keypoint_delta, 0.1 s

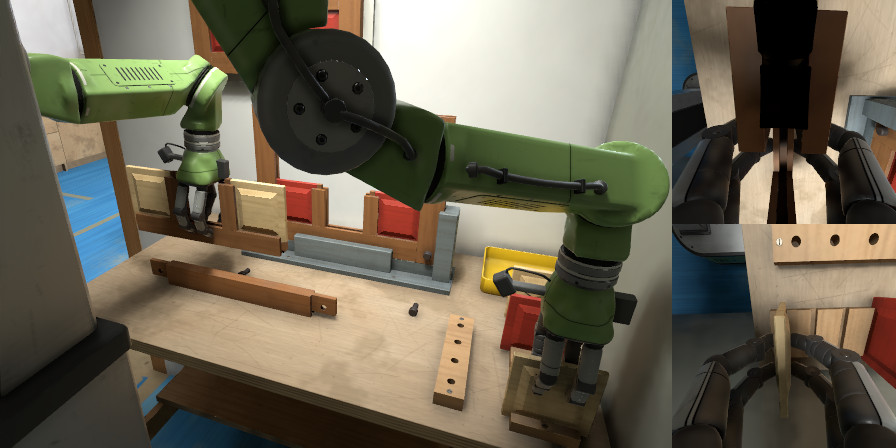R 272 390 401, 0 100 0, 35 0 94, 10, tips 19 -14 146, 18 12 146, -18 12 146, -18 -14 146. L -242 331 730, -9 100 2, 36 1 93, 15, tips 19 15 146, 18 -16 146, -18 -16 146, -18 15 146. Base. Camera 470, 0 41 91, 100 -1 0

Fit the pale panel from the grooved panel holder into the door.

R500500500504499509497499491t500526484i500462475m500462475r500538475 L500499500495500486505500514t500471483i500540476m500539476r501463477 B500500500
